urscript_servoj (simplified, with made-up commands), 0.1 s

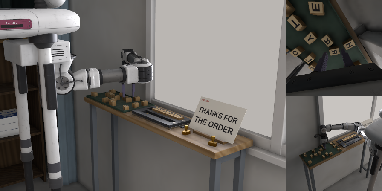R joints 24 92 -86 95 92 -94 6, 732 218 47, 0 0 -100, 91 -42 0, 42. Torso joints 679. Base. Camera -407 -1441 564, 58 77 -25, 80 -60 0
servoj([0.4107, 1.6020, -1.4957, 1.6570, 1.6052, -1.6411, 0.1097])
rq_move(158)
set_torso([0.679])
set_base([0.000, 0.000, 0.0000])

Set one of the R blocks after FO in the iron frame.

servoj([0.4126, 1.5850, -1.5080, 1.6608, 1.5878, -1.6290, 0.1101])
